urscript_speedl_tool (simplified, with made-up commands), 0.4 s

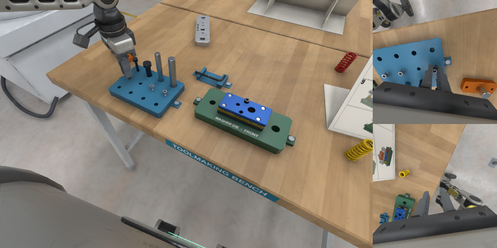R 365 190 49, 0 100 0, 8 0 -100, 27. L -181 353 449, 0 100 0, -60 0 80, 12. Base. Head 20 54. Camera 406, 0 81 58, 100 0 0

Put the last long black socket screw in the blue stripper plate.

right: speedl(in_tool([0.000, 0.000, 0.000, 0.00, 0.00, 0.00]), a=5)
right: rq_move(191)
left: speedl(in_tool([-0.043, -0.087, -0.132, -0.01, -0.01, -0.64]), a=5)
left: rq_move(255)
set_base([0.000, 0.000, 0.000])
set_head([0.00, 0.00])
